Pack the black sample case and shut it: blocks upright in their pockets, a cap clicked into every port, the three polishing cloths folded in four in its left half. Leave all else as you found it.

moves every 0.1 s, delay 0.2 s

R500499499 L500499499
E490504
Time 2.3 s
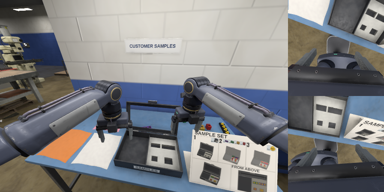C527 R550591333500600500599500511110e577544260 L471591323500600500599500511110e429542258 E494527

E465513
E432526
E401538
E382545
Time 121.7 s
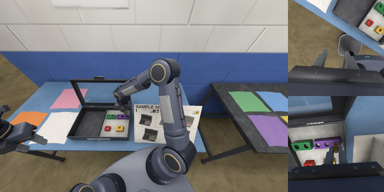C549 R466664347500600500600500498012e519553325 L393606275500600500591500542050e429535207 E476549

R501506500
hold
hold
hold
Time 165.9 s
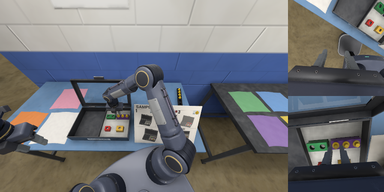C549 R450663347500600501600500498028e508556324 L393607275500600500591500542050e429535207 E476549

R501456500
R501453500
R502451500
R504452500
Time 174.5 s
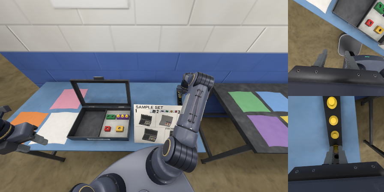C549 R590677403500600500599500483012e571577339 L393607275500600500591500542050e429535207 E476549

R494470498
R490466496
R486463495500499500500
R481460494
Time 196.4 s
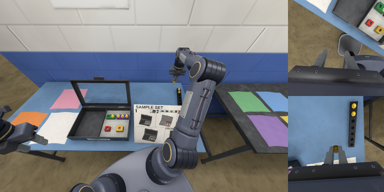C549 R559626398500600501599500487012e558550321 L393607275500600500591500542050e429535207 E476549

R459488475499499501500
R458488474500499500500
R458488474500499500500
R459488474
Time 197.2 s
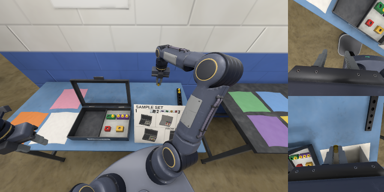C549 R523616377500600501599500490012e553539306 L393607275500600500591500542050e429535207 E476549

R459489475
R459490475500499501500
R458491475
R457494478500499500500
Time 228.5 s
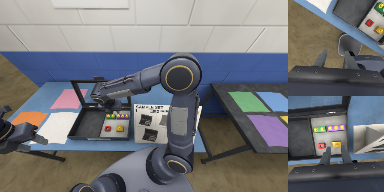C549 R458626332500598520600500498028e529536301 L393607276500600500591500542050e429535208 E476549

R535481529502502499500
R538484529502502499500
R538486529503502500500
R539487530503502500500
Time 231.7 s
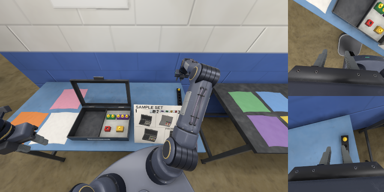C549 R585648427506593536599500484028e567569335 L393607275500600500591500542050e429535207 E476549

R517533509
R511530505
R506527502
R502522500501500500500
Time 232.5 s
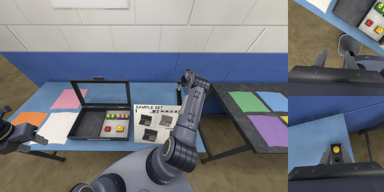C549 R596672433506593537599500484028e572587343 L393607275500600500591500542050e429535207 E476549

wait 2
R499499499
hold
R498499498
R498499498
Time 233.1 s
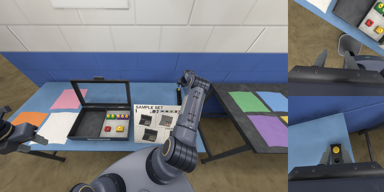C549 R596673433506593537599500484028e572587343 L393607275500600500591500542050e429535207 E476549

hold
hold
R499500499
R499503499
R499506498
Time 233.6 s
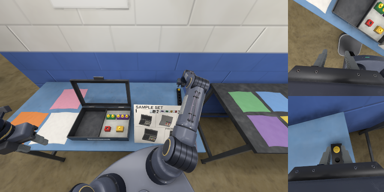C549 R595673433506593537599500484028e571586343 L393607275500600500591500542050e429535207 E476549

R500508498
R500509498
R500509498
R500508498
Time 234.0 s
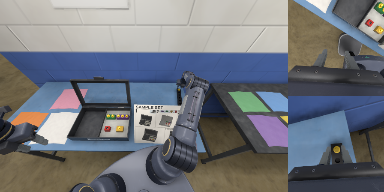C549 R595676433506593537599500484028e572588343 L393607275500600500591500542050e429535207 E476549

R500507499
R500505499
R499502499
R499500499
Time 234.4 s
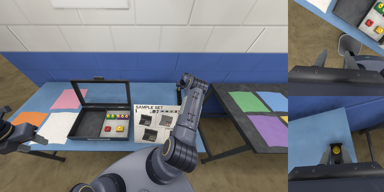C549 R595680433506593537599500484028e572590344 L393607275500600500591500542050e429535207 E476549

hold
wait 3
R501498499
hold
hold
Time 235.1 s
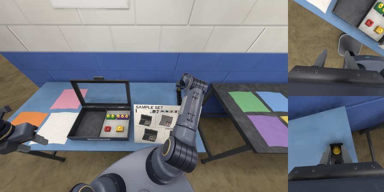C549 R595681433506593537599500484028e572591344 L393607275500600500591500542050e429535207 E476549

hold
R500499498501500500472
hold
R500498499
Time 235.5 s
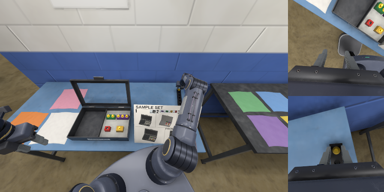C549 R595681432506593537599501484028e572590344 L393607275500600500591500542050e429535207 E476549

hold
hold
hold
hold
hold
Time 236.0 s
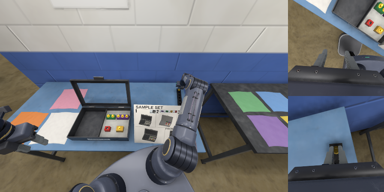C549 R595681433506593537599501484012e572590344 L393607275500600500591500542050e429535207 E476549

R499498499
R499496499
R500494499
R500493498
R500492498
R499489499
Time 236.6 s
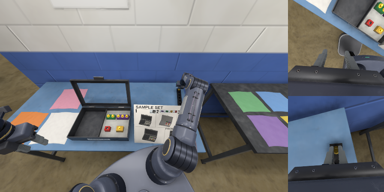C549 R595679433506593538599501484012e572589343 L393607275500600500591500542050e429535207 E476549

R499484499
R499479499
R497475497
R493470496
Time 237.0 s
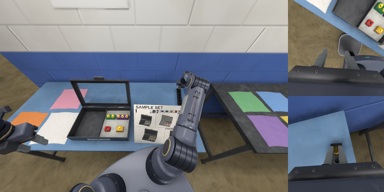C549 R595673433506592538599501484012e572585342 L393607275500600500591500542050e429535207 E476549

R488466494499499500500
R484464490499498500500
R479464486500497500500
R475462484500497500500
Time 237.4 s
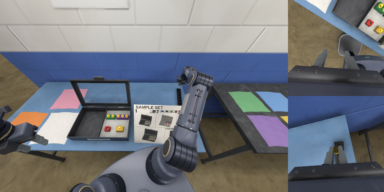C549 R590659430505593537599501485012e569575338 L393607275500600500591500542050e429535207 E476549

R472461483500497500500
R471462482500496500500
R471463482500496500500
R470463481500496500500
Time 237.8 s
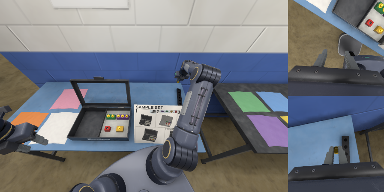C549 R579643423504592538599500490012e565560329 L393607275500600500591500542050e429535207 E476549

R469466479499497500500
R468470478499497500500
R467476477500496500500
R464480474500496500500 L500500499
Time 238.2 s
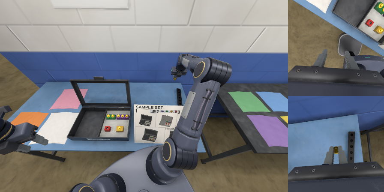C549 R566629415502593538600500495012e561549319 L393607275500600500591500542050e429535207 E476549

R463485472500496501500
R461487471500496501500
R460489470499496500500
R460489470499496500500
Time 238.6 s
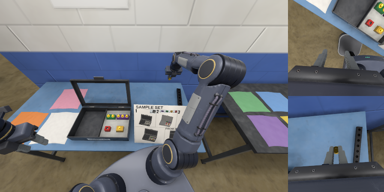C549 R550622404499592538600500501012e558541308 L393607275500600500591500542050e429535207 E476549

R461489470500496500500
R460489469500496500500
R460489469500496500500
R462489471499496500500
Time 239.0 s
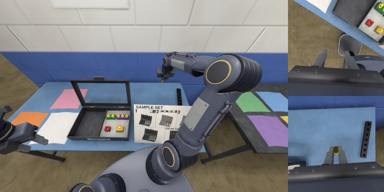C549 R532617391497592538600500507012e558537299 L393607276500600500591500542050e429535207 E476549

R462489471499496501500
R461489470500496501500
R461489470500496500500
R461489471500496500500
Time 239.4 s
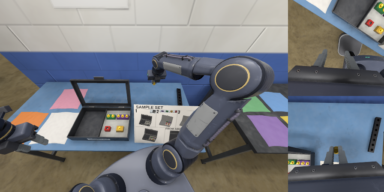C549 R515613378495593538599501513012e558535293 L393607276500600500591500542050e429535207 E476549

R460491470500496500500
R460493471500496500500
R459497472500495500500
R459500473499495500500
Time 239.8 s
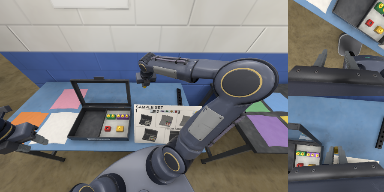C549 R498609366493592538598500518012e557535292 L393607276500600500591500542050e429535208 E476549

R458504475499495501500
R458507477500495501500
R457509477500495500500
R456509477500495500500
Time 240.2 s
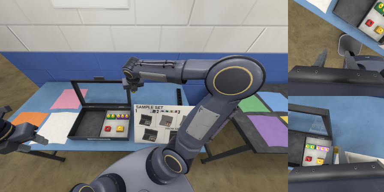C549 R477611354490593536596500527012e550535296 L393607276500600500591500542050e429535207 E476549

R456509477500495501500
R457509477500495501500e473504512
R457509476500495501500e470505512
R457509477500495500500
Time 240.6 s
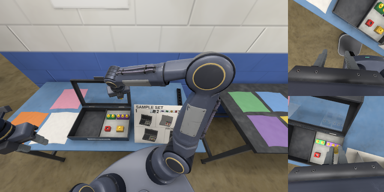C549 R458616345487593535594500533012e538536301 L393607276500600500591500542050e429535207 E476549

R457509477500495500500
R460511478501495501500
R467514480501495501500
R473519481500496501500
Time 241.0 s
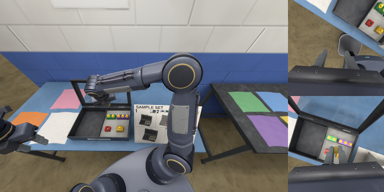C549 R442620336485593535592500539012e523538304 L393608276500600500591500542050e429535207 E476549

R481525484
R489530487500499500500
R496533489
R500535490
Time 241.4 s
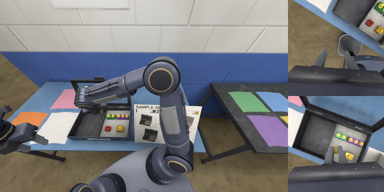C549 R432631330484593534590500543012e512542305 L393608276500600500591500542050e429535207 E476549

R502537490
R502536490
R502531491
R501524493e487508501
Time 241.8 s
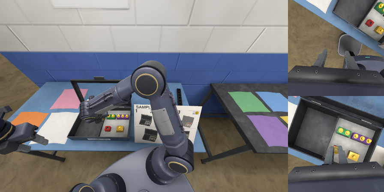C549 R432647326484593534590500543012e504545304 L393608276500600500591500542050e429535207 E476549

R501518495
R502512497
hold
R501500499
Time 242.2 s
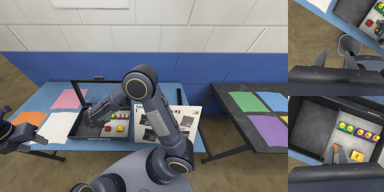C549 R432655324484593534590500543012e499548304 L393607276500600500591500542050e429535207 E476549

hold
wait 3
R502500500
R503500500
R503500500
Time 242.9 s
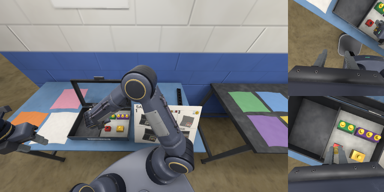C549 R432656323484593534590500543012e499548304 L393607276500600500591500542050e429535207 E476549

hold
hold
R501501500
R501504500
R501509500
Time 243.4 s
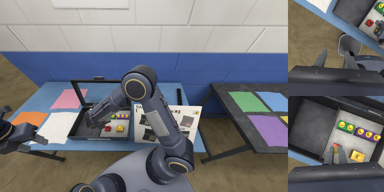C549 R432656324484593534590500543012e499548304 L393607276500600500591500542050e429535207 E476549

R501512500
R501514500
R502515499
R502515500
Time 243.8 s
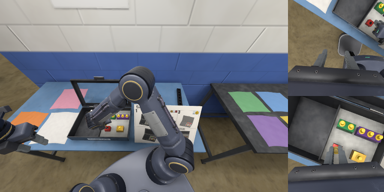C549 R432660324484593534590500543012e496550304 L393607276500600500591500542050e429535207 E476549

R501513500
R501509499
R501506500
hold
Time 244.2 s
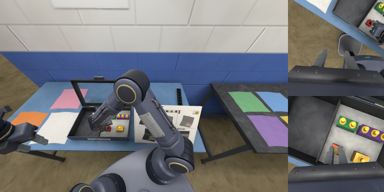C549 R432667324484593534590500543012e492552304 L393607276500600500591500542050e429535207 E476549

hold
hold
R502499499
R502500499
R501501499
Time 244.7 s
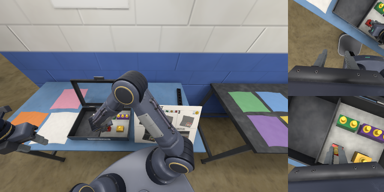C549 R432668324484593534590500543012e491553304 L393607276500600500591500542050e429535207 E476549

R501502499
R501503499
R502503499
R502503499
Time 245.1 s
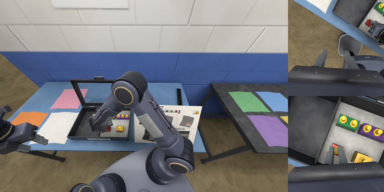C549 R432669324484593534590500543012e491553304 L393607276500600500591500542050e429535207 E476549

R501503500
R501503500
R501502500
R502502500
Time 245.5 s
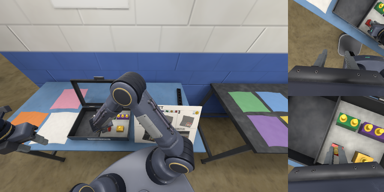C549 R432670324484593534590500543012e490554303 L393607276500600500591500542050e429535207 E476549

R501503500
R501503500
R501502500
R501504500
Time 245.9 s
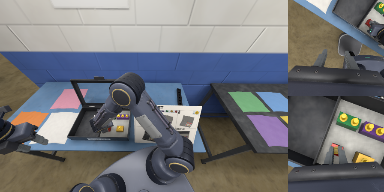C549 R432672324484593534590500543012e489554303 L393607276500600500591500542050e429535208 E476549

R501505500
R501506500
R501507501
R501508501
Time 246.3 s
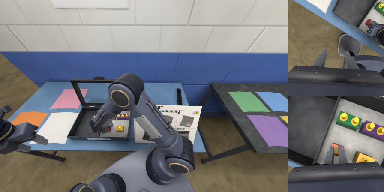C549 R432672324483592534590500543012e488555303 L393607276500600500591500542050e429535208 E476549

R501510501
R502511501
R502511500
hold
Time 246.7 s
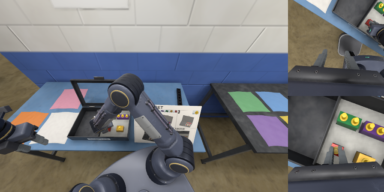C549 R432672324483592535590500543012e487555303 L393607276500600500591500542050e429535208 E476549

R501500501500500500500
hold
hold
R501500501500500500500
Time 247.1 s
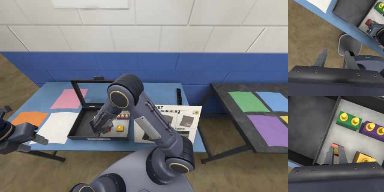C549 R432672324483592535590500543012e488554302 L393607276500600500591500542050e429535208 E476549

hold
hold
R501499501500500500500
hold
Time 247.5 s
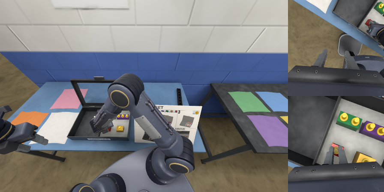C549 R432672324483592534590500543012e488554303 L393607276500600500591500542050e429535208 E476549

R502498500
hold
R501498500
hold
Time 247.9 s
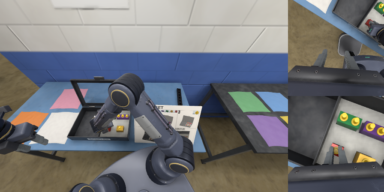C549 R432672324483592534590500543012e489554303 L393607276500600500591500542050e429535208 E476549

hold
hold
R501498500500500500510
R501499500
hold
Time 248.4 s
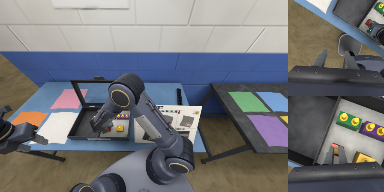C549 R432672324483593534590500543012e489554303 L393607276500600500591500542050e429535207 E476549

hold
hold
hold
hold
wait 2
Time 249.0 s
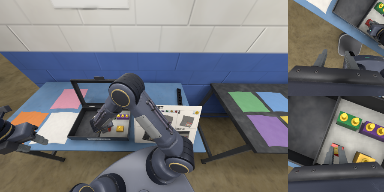C549 R432672324484593534590500543022e489554303 L393607276500600500591500542050e429535207 E476549

hold
R502500500
hold
R502498500
R501495499
R501490499
R501486499
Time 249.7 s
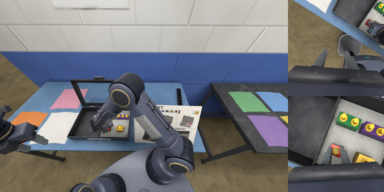C549 R433671324483593534590500543022e489554303 L393607276500600500591500542050e429535207 E476549

R502484499500498500538
R502481499499496499500
R502480499498493498500
R502480499497490497500
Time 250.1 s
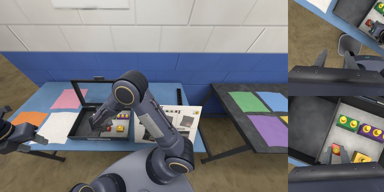C549 R433665324483593534589500545022e494551304 L393607276500600500591500542050e429535207 E476549

R503481499496487496500
R504482499496485496500
R503482498496484495500
R503482498496484495500
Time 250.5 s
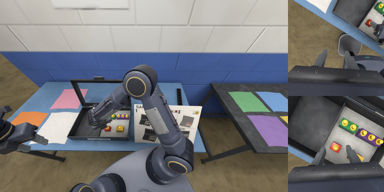C549 R433657323483595526581498559060e503549310 L393607276500600500591500542050e429535207 E476549

R504483498495484495500
R504483498495484495500
R504482498496484495500
R504482498496484495500
